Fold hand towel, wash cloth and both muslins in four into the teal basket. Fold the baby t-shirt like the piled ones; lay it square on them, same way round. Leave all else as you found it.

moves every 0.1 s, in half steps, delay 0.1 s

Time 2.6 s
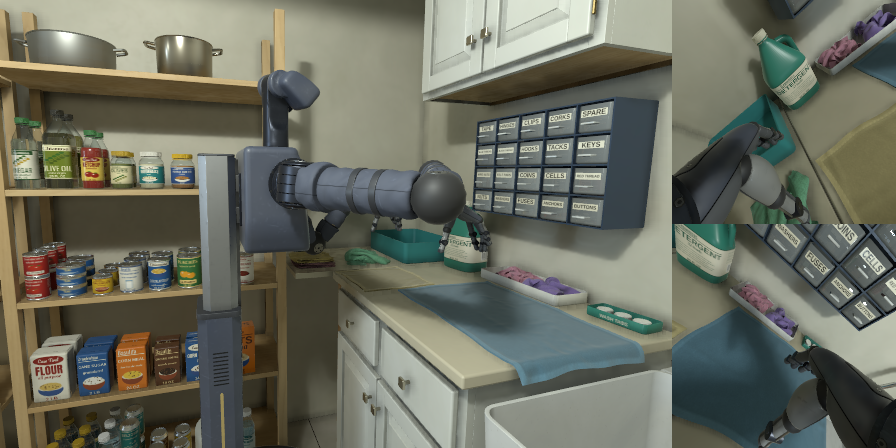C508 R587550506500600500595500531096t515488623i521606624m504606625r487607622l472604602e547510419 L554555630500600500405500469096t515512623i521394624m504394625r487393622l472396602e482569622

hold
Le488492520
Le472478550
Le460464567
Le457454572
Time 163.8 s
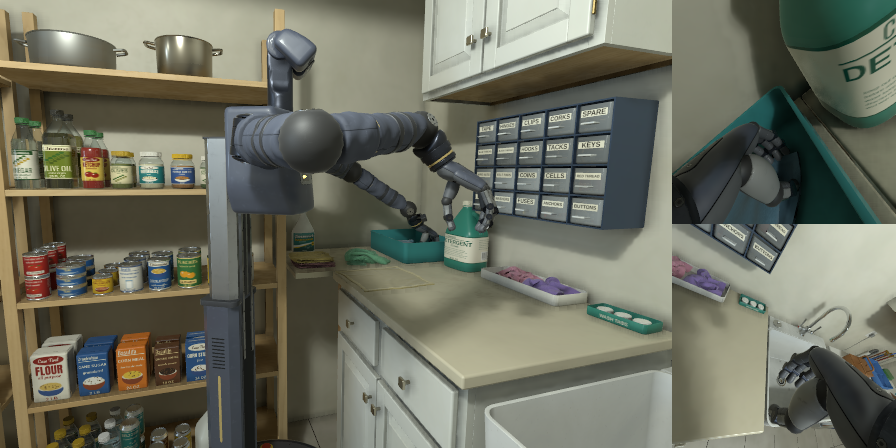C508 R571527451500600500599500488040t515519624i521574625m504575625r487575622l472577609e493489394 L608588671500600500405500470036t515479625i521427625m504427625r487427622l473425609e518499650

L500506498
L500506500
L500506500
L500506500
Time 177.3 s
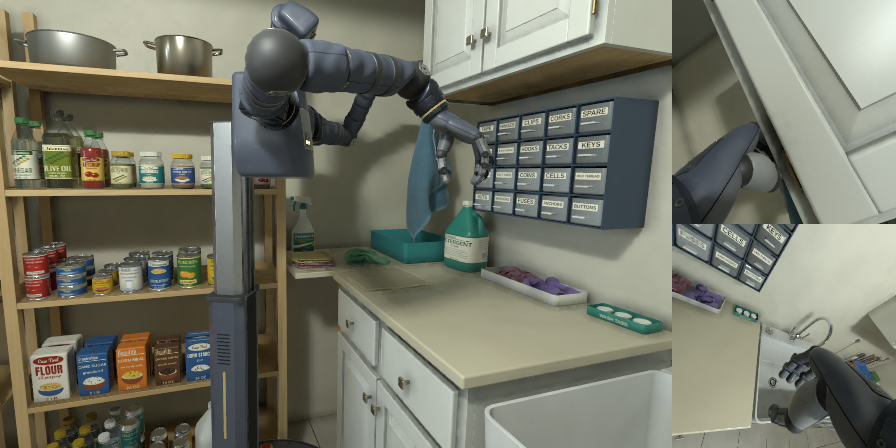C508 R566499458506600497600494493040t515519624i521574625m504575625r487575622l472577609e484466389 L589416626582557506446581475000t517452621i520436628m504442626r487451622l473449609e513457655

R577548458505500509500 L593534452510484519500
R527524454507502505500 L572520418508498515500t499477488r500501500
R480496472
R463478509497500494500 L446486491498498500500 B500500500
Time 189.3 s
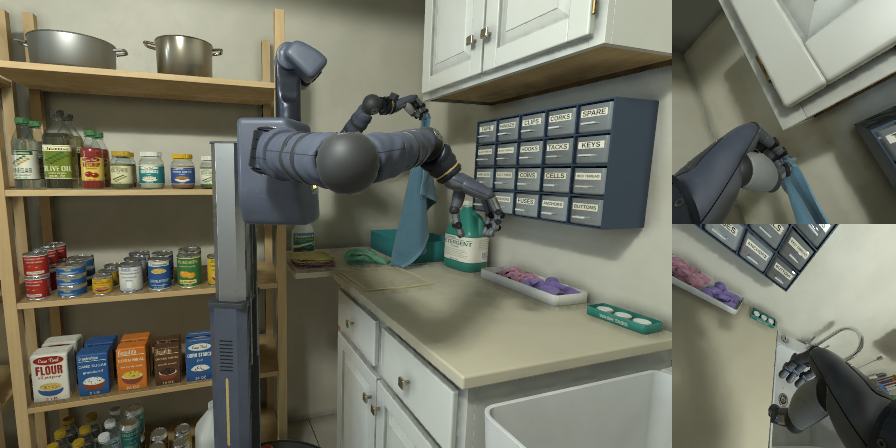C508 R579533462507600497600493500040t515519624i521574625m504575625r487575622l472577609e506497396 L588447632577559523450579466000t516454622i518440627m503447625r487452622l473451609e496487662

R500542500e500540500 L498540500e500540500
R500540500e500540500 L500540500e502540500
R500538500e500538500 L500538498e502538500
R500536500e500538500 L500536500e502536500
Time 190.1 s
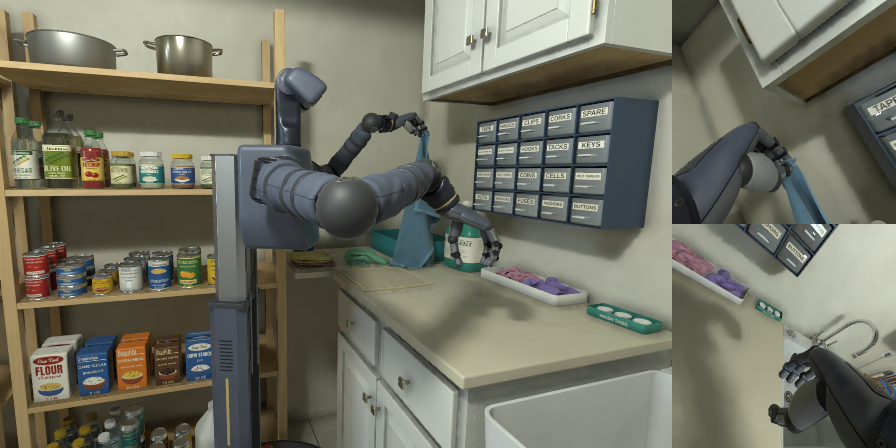C508 R579549462507600497600493500040t515519624i521574625m504575625r487575622l472577609e506513396 L587463632577559523450579466000t516454622i518440627m503447625r487452622l473451609e496503662

R500508500
hold
hold
L498502498
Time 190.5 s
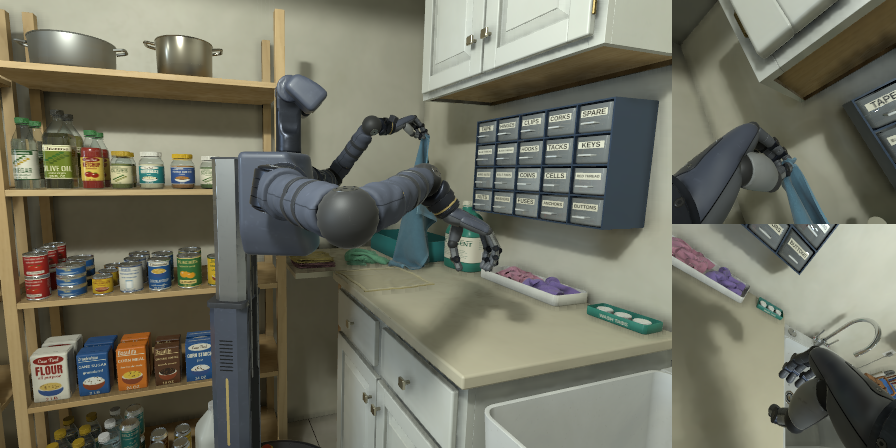C508 R579551462507600497600493500040t515519624i521574625m504575625r487575622l472577609e506517396 L588465632577559523450579466000t516454622i518440627m503447625r487452622l473451609e498507661

hold
hold
hold
hold
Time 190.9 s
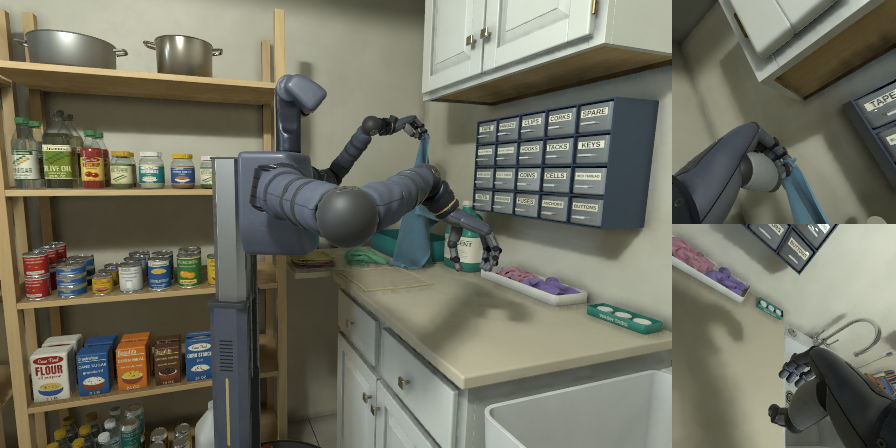C508 R579551462507600497600493500040t515519624i521574625m504575625r487575622l472577609e506517396 L588465632577559523450579466000t516454622i518440627m503447625r487452622l473451609e498507661

hold
hold
hold
hold
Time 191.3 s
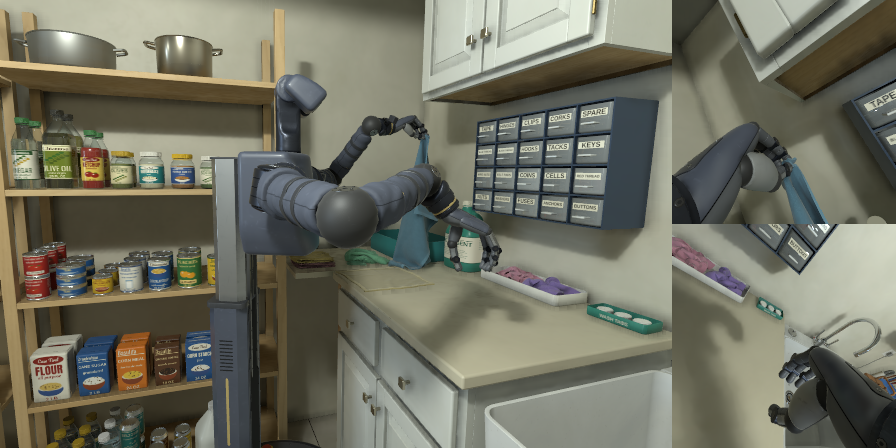C508 R579551462507600497600493500040t515519624i521574625m504575625r487575622l472577609e506517396 L587465632577559523450579466000t516454622i518440627m503447625r487452622l473451609e498507661

hold
hold
hold
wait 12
L514504486504504501500
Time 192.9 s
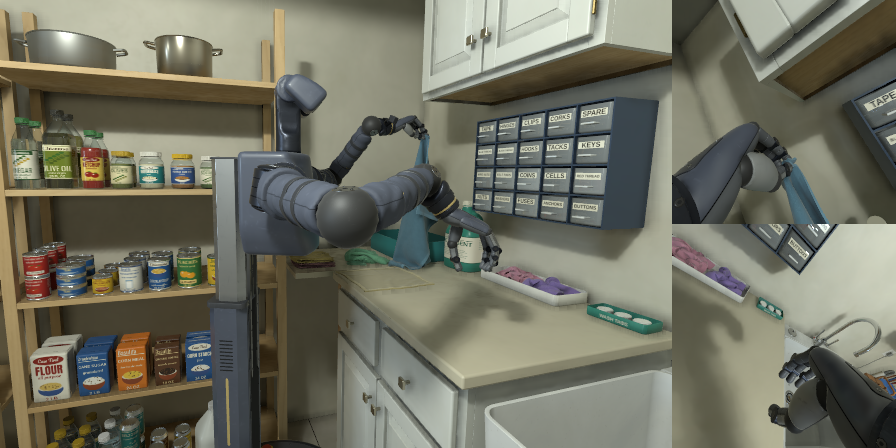C508 R579551462507600497600493500040t515519624i521574625m504575625r487575622l472577609e506517396 L588465632577559523450579466000t516454622i518440627m503447625r487452622l473451609e498507661

L529508470506510503500
L535510461509514505500
L537510459511514505500
L535508455511514505500
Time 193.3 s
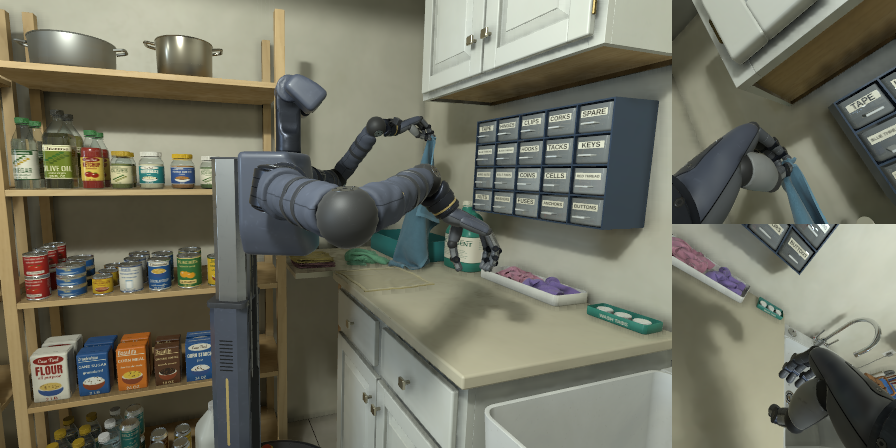C508 R579551462507600497600493500040t515519624i521574625m504575625r487575622l472577609e506517396 L593467625577560520445579474000t516454622i518439627m503447625r487452622l473451609e503508660

L532508452511516505500
L528506448508514503500e536500483
L525506442506514503500e538498483
L520504437504512501500
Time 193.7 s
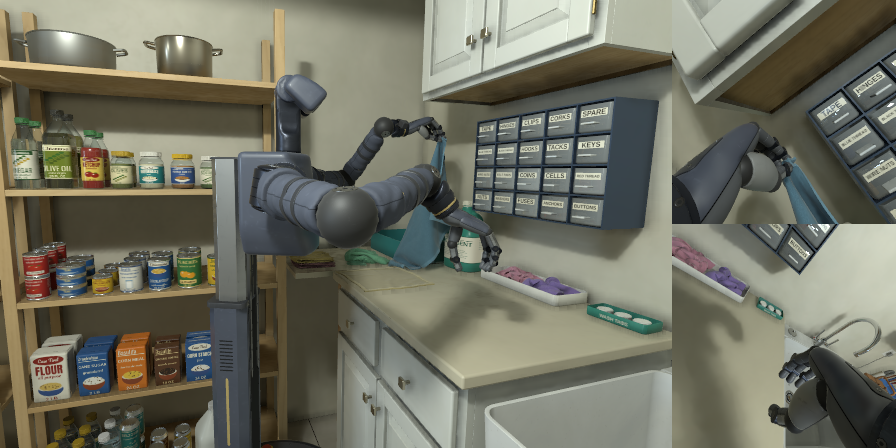C508 R579551462507600497600493500040t515519624i521574625m504575625r487575622l472577609e506517396 L600469615577561516440579486000t516454622i518439627m503447625r487452622l473451609e512509657

L520504433502510502500
L520502431500508502500
L522502431498508502500
L521504429498508500500
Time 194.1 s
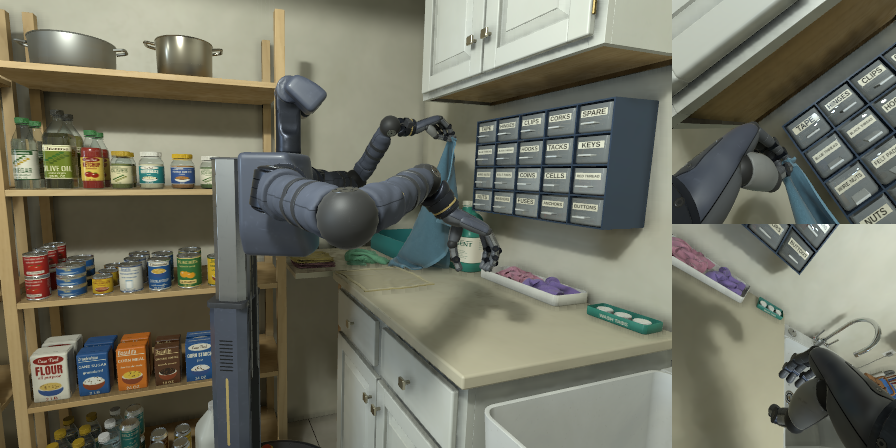C508 R579551462507600497600493500040t515519624i521574625m504575625r487575622l472577609e506517396 L605470600577562511438578491000t516454622i518439627m503447625r487452622l473451609e523509651

L521504427500510500500
L521502425500510502500e547490460
L521500425500510502500
L521502425500510500500
